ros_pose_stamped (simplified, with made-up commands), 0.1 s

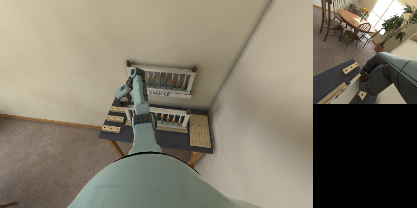R 702 121 1061, 0 0 -100, -8 100 0, 21, tips 19 35 148, 32 75 150, 7 76 149, -14 52 68. Base. Head -9 53. Camera 104 -11 1803, 60 -10 -79, -16 -99 0
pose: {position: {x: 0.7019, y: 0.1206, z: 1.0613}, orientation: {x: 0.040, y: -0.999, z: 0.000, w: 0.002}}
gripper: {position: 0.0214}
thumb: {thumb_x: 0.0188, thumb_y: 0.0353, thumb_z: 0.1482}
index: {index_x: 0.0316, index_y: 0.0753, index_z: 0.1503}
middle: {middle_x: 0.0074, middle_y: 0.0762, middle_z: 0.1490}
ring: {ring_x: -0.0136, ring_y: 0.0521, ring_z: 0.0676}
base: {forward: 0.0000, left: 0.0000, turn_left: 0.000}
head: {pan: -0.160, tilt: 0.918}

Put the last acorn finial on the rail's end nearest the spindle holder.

pose: {position: {x: 0.7020, y: 0.1210, z: 1.0603}, orientation: {x: -0.098, y: -0.995, z: 0.000, w: 0.000}}
gripper: {position: 0.0066}
thumb: {thumb_x: 0.0202, thumb_y: 0.0487, thumb_z: 0.1445}
index: {index_x: 0.0296, index_y: 0.0654, index_z: 0.1473}
middle: {middle_x: 0.0074, middle_y: 0.0715, middle_z: 0.1474}
ring: {ring_x: -0.0136, ring_y: 0.0522, ring_z: 0.0676}
base: {forward: -0.0001, left: 0.0000, turn_left: 0.000}
head: {pan: -0.159, tilt: 0.918}
